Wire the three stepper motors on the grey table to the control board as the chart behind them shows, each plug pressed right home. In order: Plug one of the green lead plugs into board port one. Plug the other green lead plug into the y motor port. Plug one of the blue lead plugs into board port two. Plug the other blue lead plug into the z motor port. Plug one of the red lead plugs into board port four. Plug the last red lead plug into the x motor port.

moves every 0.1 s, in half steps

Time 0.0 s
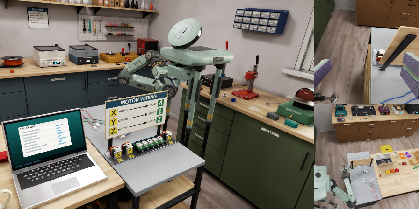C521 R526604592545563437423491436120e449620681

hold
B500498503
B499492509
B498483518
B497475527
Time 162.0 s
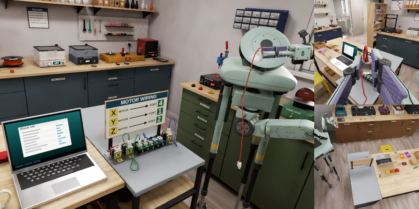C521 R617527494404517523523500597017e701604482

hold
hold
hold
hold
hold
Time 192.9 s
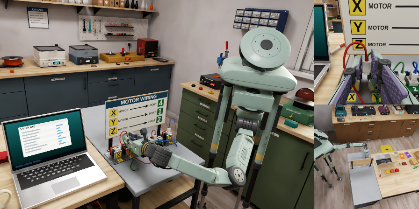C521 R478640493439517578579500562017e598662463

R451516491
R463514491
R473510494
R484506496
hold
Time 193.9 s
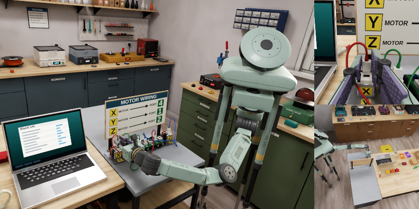C521 R469645492437509578578499563017e591663467

R498512502
R500506502
R500506502
R500508500
R500508500
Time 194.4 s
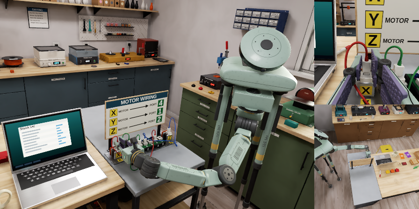C521 R468647492438507578578499563017e591666468

R500510500
R500512498
R500518498
R500522500
R500522500
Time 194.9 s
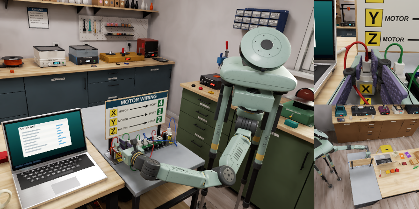C521 R469648492437506578578499563017e591667469

R500520500
hold
hold
R498514500
R498508500
R498504500
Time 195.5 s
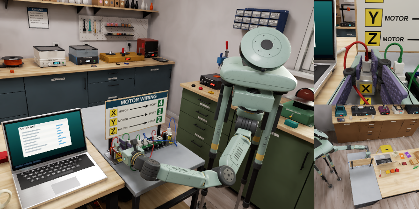C521 R469648492437506578578499563017e591667469

R500502500
hold
hold
R500500502492500497500
R499500504487500494500
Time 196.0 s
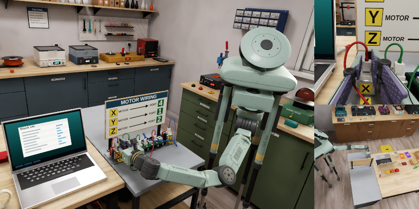C521 R469648492437509578578499563017e591666468

R499508504
R500518502496500497500
R500522500
R500524502
hold
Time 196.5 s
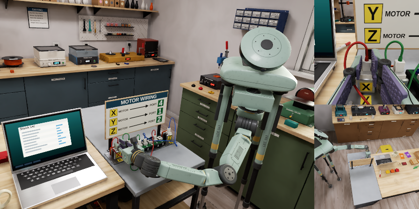C521 R468649492437512577578501563017e591665468

R500514502
R500510502
R500504502
R500500502
R500498502
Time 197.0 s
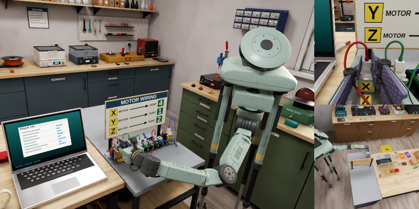C521 R468649492437513577578500563017e591665468

hold
hold
hold
R500498500500500500510
R502498498500500500506
R514494484
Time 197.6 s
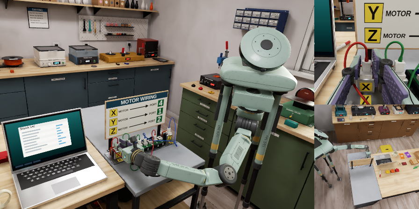C521 R468649492438514577578500563024e591664467

R529486470500500500540
R548476463497500495540
R563468467491500493540
R576462475486500488540
R585458484484502486540
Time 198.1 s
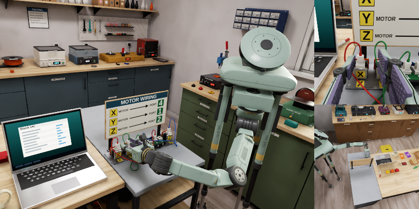C521 R482642485438521576577500563046e602661461

R589456487482502485540
R589456487480502483540
R589458487480502483536
R587458488482500485500
R578460489484500486500
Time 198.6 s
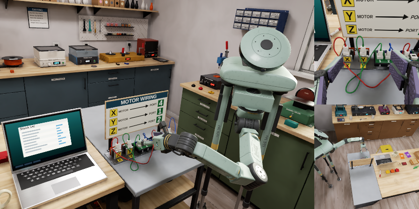C521 R504631481442542570577500564091e618650452

R570462490486502488500
R556472492489502490500
R543480494491502491500
R523488495
R506496499
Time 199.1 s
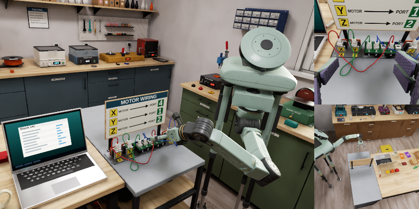C521 R518625479446553566577500563100e626641450

R500500500
hold
hold
hold
hold
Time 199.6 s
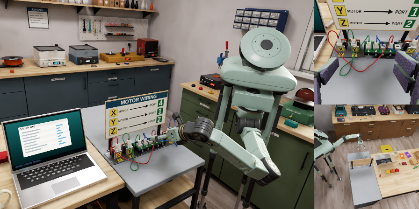C521 R518625479447553566578500563100e625641450

hold
hold
hold
hold
hold
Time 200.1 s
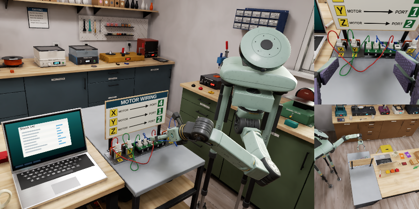C521 R518625479447553566578500563100e625641450

done
